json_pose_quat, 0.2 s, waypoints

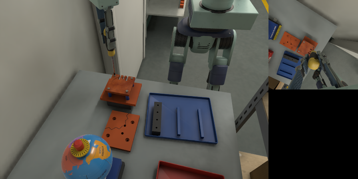R 410 -411 262, 1 -1 -100, -77 -64 0, 32. Base. Camera 902 -241 589, -65 -12 -75, -14 99 -3
{"arm": {"position": [0.410, -0.411, 0.262], "rotation": [0.005, 0.905, -0.426, 0.005], "gripper": 0.032}, "base": [0.000, 0.000, 0.000]}

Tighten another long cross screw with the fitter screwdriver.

{"arm": {"position": [0.408, -0.412, 0.260], "rotation": [0.001, 0.785, -0.619, 0.004], "gripper": 0.023}}
